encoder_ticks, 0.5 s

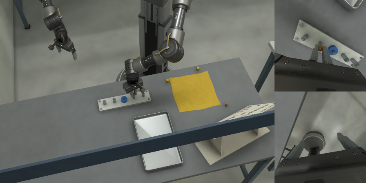R joints 74 36 -100 92 -71 -13 145, 505 -274 172, 0 0 -100, 0 -100 0, 110. L joints 65 21 -105 77 -60 -18 24, 492 191 66, 0 0 -100, 86 -50 0, 14. Torso joints 945. Base. Camera 1358 783 1690, -46 -30 -84, -51 86 -3
2893,2455,909,3091,1242,1897,3696,110,2783,2292,850,2921,1362,1848,2317,14,945,0,0,2048

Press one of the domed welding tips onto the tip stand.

2893,2455,909,3091,1243,1897,3695,110,2781,2290,850,2916,1363,1850,2315,32,946,0,0,2048
